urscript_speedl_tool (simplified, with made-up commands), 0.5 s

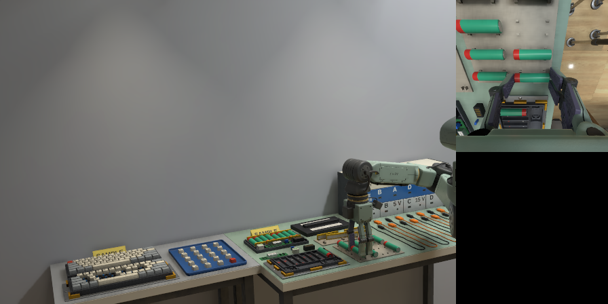R 376 616 1609, 0 100 0, 35 0 -94, 64. Camera 1453, -1 18 98, 100 6 0

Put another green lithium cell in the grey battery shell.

speedl(in_tool([-0.042, -0.017, -0.046, 0.00, 0.01, 1.20]), a=5)
rq_move(127)
